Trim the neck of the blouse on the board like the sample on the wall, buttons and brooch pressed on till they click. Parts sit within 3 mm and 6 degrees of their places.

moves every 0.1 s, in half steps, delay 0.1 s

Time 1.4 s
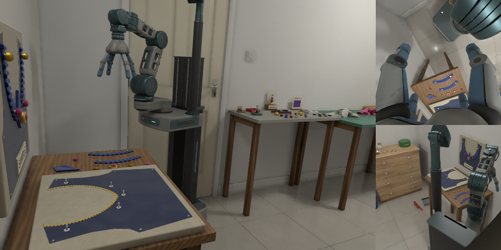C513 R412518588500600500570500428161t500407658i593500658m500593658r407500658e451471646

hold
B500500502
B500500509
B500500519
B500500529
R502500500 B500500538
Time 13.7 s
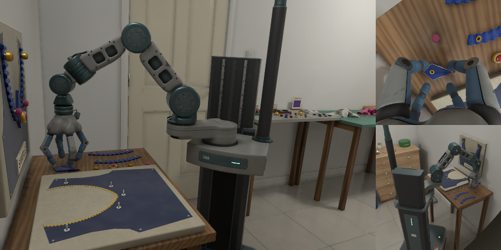C513 R393589481500600500567500426065t500458657i542500658m500542658r458500658e451483492

R495530497
R498522498
R500510500
R500504500
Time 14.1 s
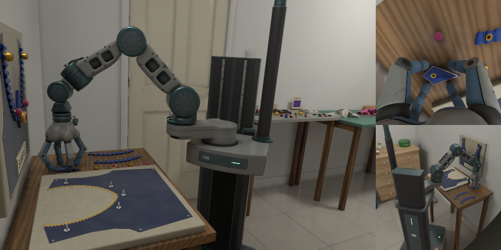C513 R392595480500600500567500426065t500458657i542500658m500542658r458500658e448486491

hold
hold
Rt500511500i489500500m500489500r511500500
R502500502t500503500i494500499m500494499r505500499
Rt500506498i489500497m500489497r511500497
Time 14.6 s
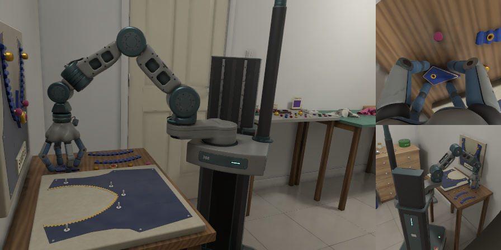C513 R392595480500600500567500426056t500463658i538500658m500538658r462500658e448486491

R502500502t500509497i485500495m500485495r515500495
R507500503i487500496m500487496
R513500505t500504499i495500499m500496499r506500499
R520502508t500501500i498500500m500499500
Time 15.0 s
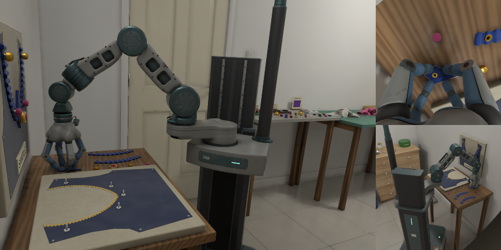C513 R393595481500600500567500426036t500471655i527500655m500526654r473500654e448486491

R523504512t500500501i498500500m500498500r502500500
R518504508t500501500i496500499m500497499r504500499
Rt500502500i495500499m500496499r505500499
Ri495500498m500495498r506500498
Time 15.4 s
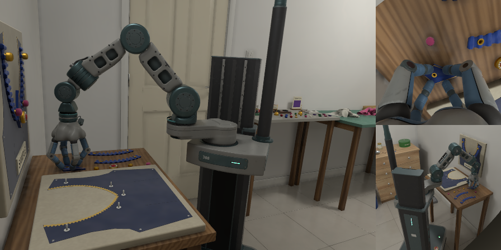C513 R396595482499600500567501426035t500472655i526500655m500526655r473500655e451483492

hold
hold
R507504503500514498500
R511504504500530498500
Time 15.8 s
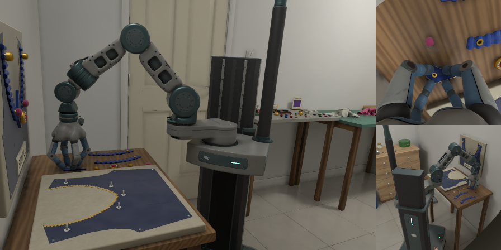C513 R396595482499600500567501425034t500473655i526500655m500526655r474500655e451483492

R516504507500536498500
R518504506500534498500
R511504504500522498500
R506504501500510498500
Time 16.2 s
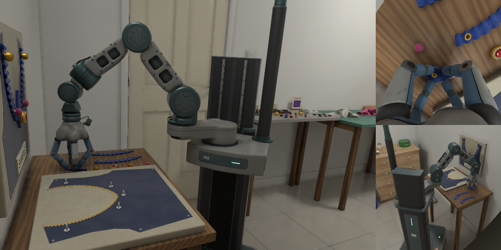C513 R398595483499600500548500412034t500473655i525500654m500525654r474500655e452482492

hold
hold
hold
Ri498500499m500498499r503500499
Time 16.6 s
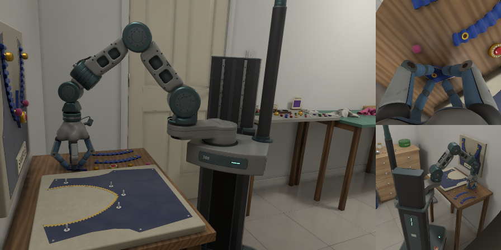C513 R399595483500600500546500411033t500473655i525500654m500525654r474500655e453482492

R502502500t500495501i504500501m500504501r497500501
Rt500491502i511500503m500510503r490500502
R502498500t500489502i513500503m500513503r488500502
R500492502t500490502r487500502
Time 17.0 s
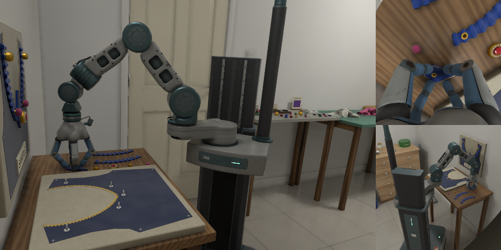C513 R399595483500600500546500411044t500468656i530500656m500530656r470500656e453482492

R500482502t500495501r493500502
R500464500500506500500t500499501r497500501
R502450500500512500500t500501500
R507442503500516500500r501500500
